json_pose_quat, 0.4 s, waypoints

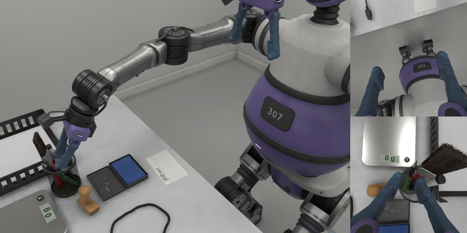R 789 -177 127, 50 -11 -86, -20 -98 1, 25. L 375 35 404, 0 0 -100, 0 -100 0, 100. Camera 910 467 697, -48 -64 -60, -80 59 1
{"right": {"position": [0.789, -0.177, 0.127], "rotation": [0.030, 0.959, -0.098, 0.264], "gripper": 0.025}, "left": {"position": [0.375, 0.035, 0.404], "rotation": [0.001, 1.000, 0.000, 0.000], "gripper": 0.100}}

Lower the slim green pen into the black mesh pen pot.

{"right": {"position": [0.741, -0.168, 0.167], "rotation": [0.033, 0.959, -0.097, 0.263], "gripper": 0.065}}
